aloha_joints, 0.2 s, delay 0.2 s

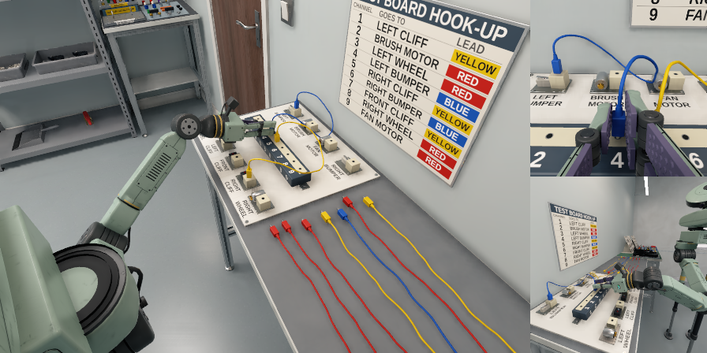R joints -88 58 59 97 92 52 27, 804 328 75, 92 -26 -28, -27 -96 1, 12. Torso joints 585. Base. Camera 292 -301 593, 46 59 -66, 77 -64 -4
[-1.545, 1.021, 1.036, 1.701, 1.599, 0.909, 0.469, 0.10, 0.585, 0.000, 0.000, 0.000]

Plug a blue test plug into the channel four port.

[-1.548, 1.001, 1.051, 1.696, 1.605, 0.909, 0.488, 0.00, 0.585, 0.000, 0.000, 0.000]
